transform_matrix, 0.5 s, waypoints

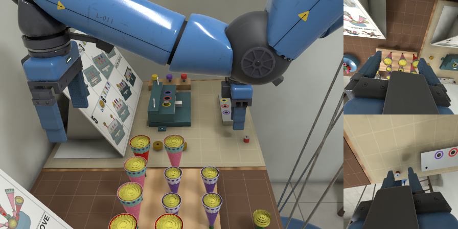R 283 -104 843, 0 0 -100, 8 -100 0, 37. L 595 187 1040, 0 0 -100, 0 -100 0, 94. Base. Camera 343 629 1343, 13 -83 -55, -99 -12 -5
right matrix: 0.997 0.079 0.001 0.283 0.079 -0.997 -0.003 -0.104 0.001 0.003 -1.000 0.843; gripper: 0.037
left matrix: 1.000 0.000 0.000 0.595 0.000 -1.000 0.000 0.187 0.000 0.000 -1.000 1.040; gripper: 0.094
base: 0.000 0.000 0.000

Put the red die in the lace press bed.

right matrix: 0.997 0.079 -0.002 0.256 0.079 -0.997 0.004 -0.091 -0.002 -0.004 -1.000 0.827
left matrix: 1.000 0.000 0.000 0.595 0.000 -1.000 0.000 0.187 0.000 0.000 -1.000 1.039
